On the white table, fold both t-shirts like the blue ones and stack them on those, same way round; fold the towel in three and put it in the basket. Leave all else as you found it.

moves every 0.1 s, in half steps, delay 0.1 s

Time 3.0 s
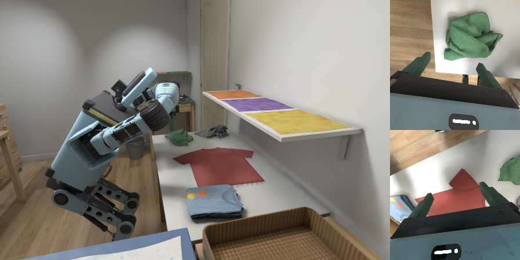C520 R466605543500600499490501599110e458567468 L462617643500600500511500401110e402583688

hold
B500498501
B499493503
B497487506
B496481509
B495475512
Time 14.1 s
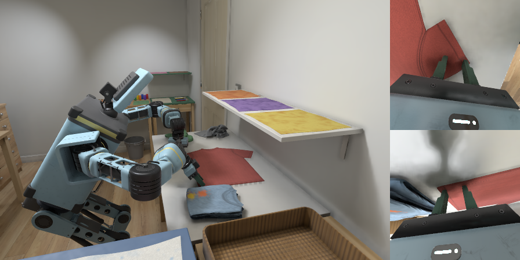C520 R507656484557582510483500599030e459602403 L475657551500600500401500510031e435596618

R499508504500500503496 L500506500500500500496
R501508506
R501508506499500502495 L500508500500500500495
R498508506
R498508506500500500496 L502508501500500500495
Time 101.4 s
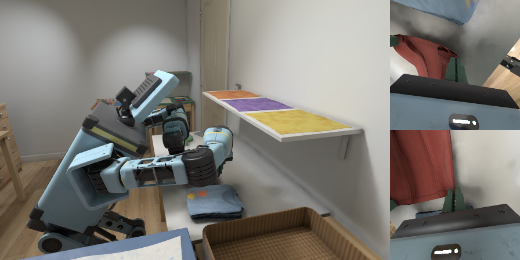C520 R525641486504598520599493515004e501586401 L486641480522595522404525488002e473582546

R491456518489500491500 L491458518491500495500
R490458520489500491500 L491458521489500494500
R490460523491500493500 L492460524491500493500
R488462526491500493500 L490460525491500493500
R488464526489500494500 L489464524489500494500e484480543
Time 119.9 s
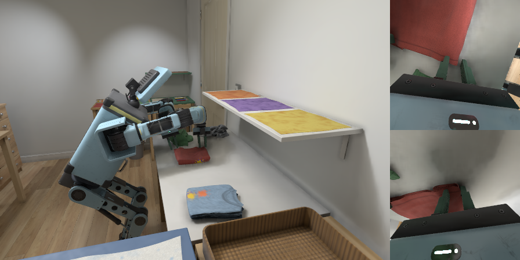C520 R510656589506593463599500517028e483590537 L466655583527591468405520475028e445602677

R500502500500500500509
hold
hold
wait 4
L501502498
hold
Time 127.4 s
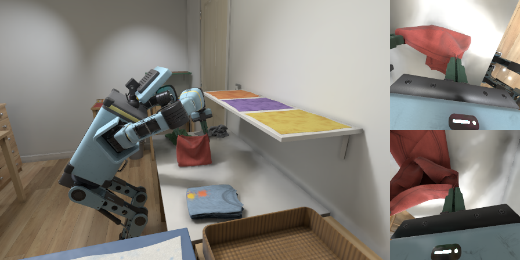C520 R514615546523597490596479519002e478569479 L475615541531595491406529480002e455571624

R496518538494500501500 L496518538496500502500
R496518538 L496520538496500502500
R496522538496500499500 L496522538494500501500
R495524539496500499500 L493526538
R495528539494500501500 L495528539496500499500
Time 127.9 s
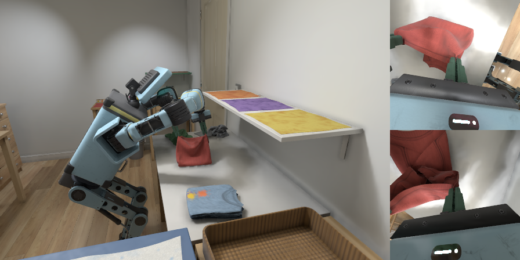C520 R513621556523596486596480520002e481569490 L474621551531594487406527479002e456574637

R495530539494500501500 L495530539494500501500
R496530538493500502500 L496530538493500502500
R496534538492500504500 L495534536493500502500
R497536536492502504500 L495538536492502501500e494526554
R497540533492502504500 L496540535490502503500
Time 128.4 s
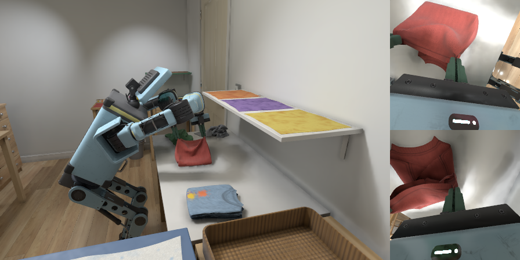C520 R511629567521596479596484521002e484572504 L473630561530594481406525477002e456582651

R498540532490502503500 L496538532490500503500
R500540530490500503500 L495540529492500501500
R499538527490500503500e500514548 L495540526492502501500
R497538523489502504500 L497538523490502500500
R498538522489504504500 L497536520490500500500
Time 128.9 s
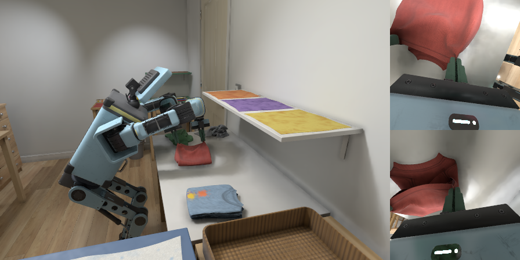C520 R511640575517594470597489521002e485577518 L472640570529592473405522476002e453592663

R500538520491502505500 L498536519490500500500
R501536516492502504500 L499536514490500500500
R499532512490502503500 L499532512492500501500
R499518507 L499518507494500501500
hold
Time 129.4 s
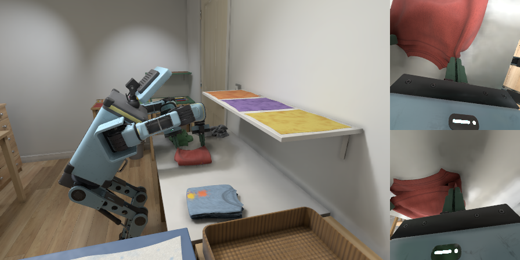C520 R511650579513591461598495519002e485584527 L471650574528589465405520474002e450600671

hold
hold
hold
R500502503 L500502503
R499502504499500502500 L499502504
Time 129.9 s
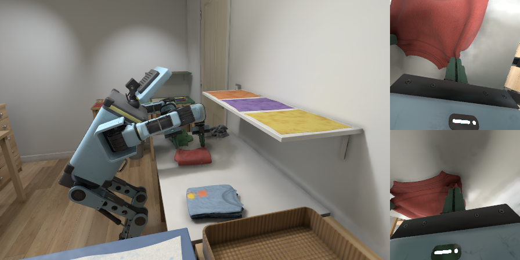C520 R511650580513591461598494519002e485584527 L471650574529589465405520474002e450600671

R499502504 L499502504501500498500
R499502504499502502506 L499502504501500498510
L500502503500500500506
R502502501
hold
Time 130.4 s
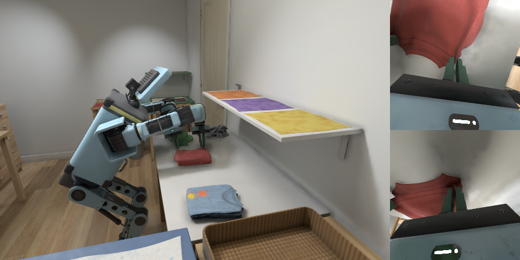C520 R511650581512591460598496518007e484585529 L471651575529589465406521475006e449601672

R500500500500500500508 L500500500500500500508
hold
R502500501 L499498502
R502500501
R500500500500500500509 L499500502500500500509
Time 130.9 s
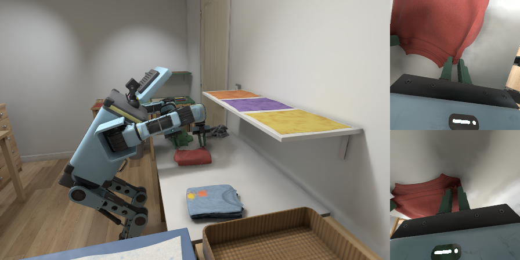C520 R511650581511591460598496518015e484585529 L471650575529589465406521475014e449600672

R500498503 L499500502
R502496504500500500508 L498496503500500500508
R501492506 L498492506
R501492508 L497492508
R501494506
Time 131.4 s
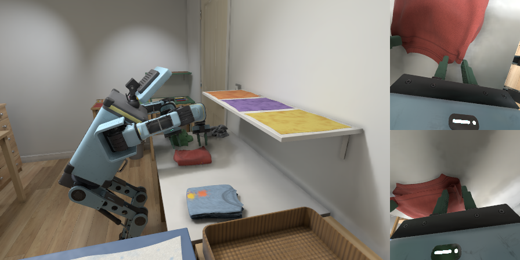C520 R511649582511591460598496518032e484584530 L471649577529589465406521474031e448600673

hold
hold
hold
R498490503509496495500 L498488503507498498500e504476488
R494480505517494491503 L494478505515498497503e509456479
R490472503521494489500 L490472503519498495500e511452473
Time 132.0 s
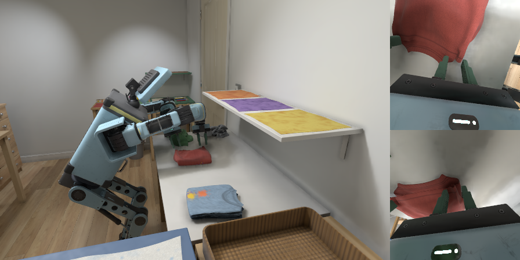C520 R511647583515592465598492520033e484582527 L470647577530590468406523474031e449595671

R493470502521494489500 L494470505519498495500e512458469
R494466501519496492500 L496468502518498499500e509458469
R492466497517500498500 L495464496517498501500
R494462488517500501500 L497460488517500501500
R494462478516500502500 L499460479517500501503
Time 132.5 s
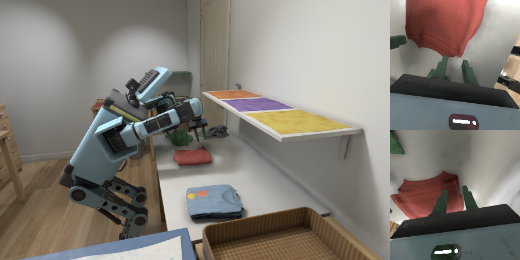C520 R509638582522596483596482520035e485576514 L468638577533593485407529478034e452583662

R496462469516500502500 L500462470516500502500
R497462465516500502503 L501462466516500502500
R499462462514500501500 L502462461514500501500
R502462458513500500500 L502464458514500501500
R502466458513500500500 L502466458513500500500
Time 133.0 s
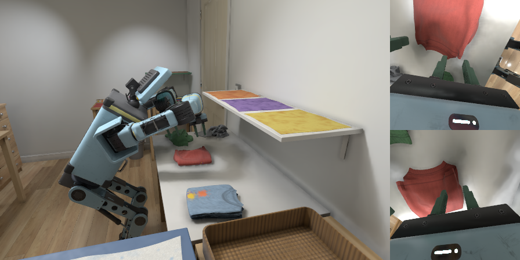C520 R508628573521598497596480518038e484572496 L468627568531595499406530482037e454573644

R502472461512500501500 L502470461512500501500
R501482476507500501500e490492467 L503482477507498501500
hold
hold
hold
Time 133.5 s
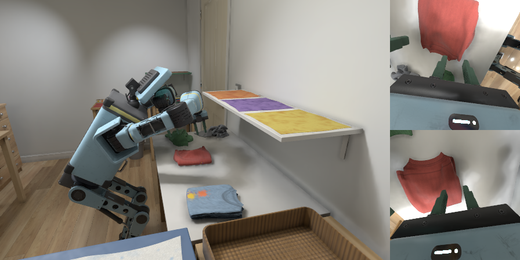C520 R508623567521598504596479516038e482571488 L469622561530595506406531484037e454570636

B500499500
B500495500
B501489500
B501486500
B501489500
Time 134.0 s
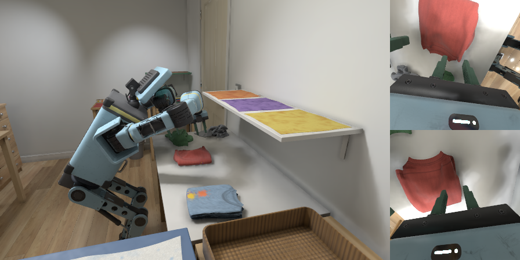C520 R509623564521598504596479517038e483571485 L470622559531595505406531484037e455570632

hold
hold
hold
hold
hold
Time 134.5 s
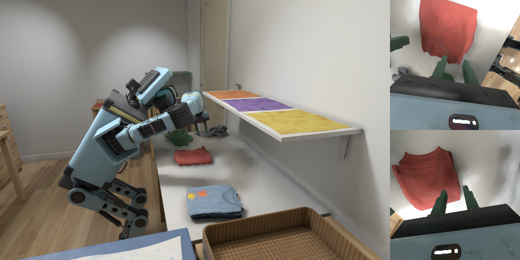C520 R510623562521598504596479517038e484571484 L470622557531595505406531484037e456570631

hold
hold
R498508516493500499500 L497506518493500499500
R497516533486500499497 L494512534486500499497
R496522545481500498500 L495518542481500498500
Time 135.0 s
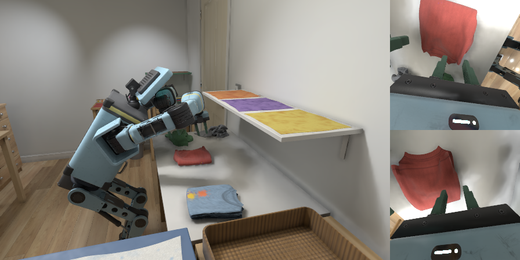C520 R510624564521598500596479517038e484571490 L470623559531595502406531483037e456572638

R498524542480500497500 L495520542480500497500
R499526537480500497500 L495522536480500497500
R497526536478502498496 L495526536478500498496
R499528534478502498500 L496530532478502498500
R501528531477500497500 L496532528477502497500
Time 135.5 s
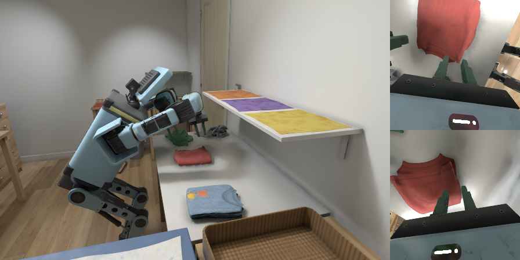C520 R509631575523596481596481520031e485572511 L469629570533593483407529477030e452583658

R503530522476500499500 L497534520477500497500
R503530515476500499497 L497534513477500497500
R505530509477502500500 L498536506477502500500e478546548
R506530505478504503500 L500538500479502501497
R507532501479504507500 L504542498480504502500
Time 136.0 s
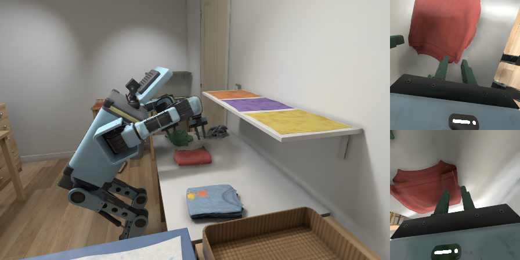C520 R510639580523589460596486523028e482578528 L468639574535586463407525472030e447596672

R508534499481506508500 L504544498481504505500
R508534499487506507500 L502542497486504505500
R504534498492504507500 L502538497493502502500
R501536496496504505500 L501534496
R501532496498502503500 L500530497498500499500
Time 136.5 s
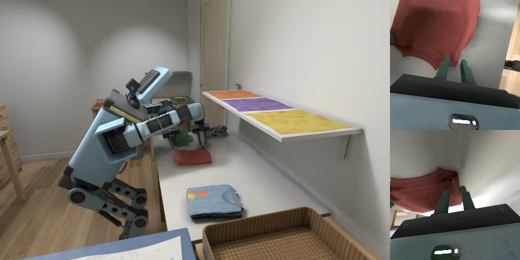C520 R512648580514584447598496520028e482587536 L469650573531582452406519472027e444608677

R501520498 L500518497
hold
L500500500
hold
R500500500500500500496 L500500500500500500497
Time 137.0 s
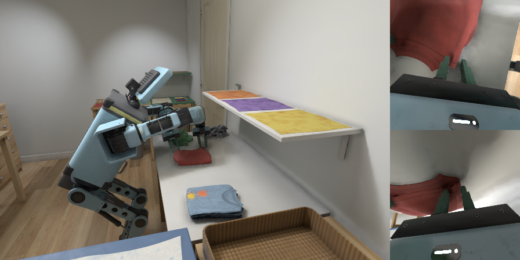C520 R512652579513584447598497519028e482588536 L469654573531582452406519472027e444610677

hold
R500500500500500500497 L502500501500500500496
L504500501
R499500502500500500496 L504500501500500500496
hold
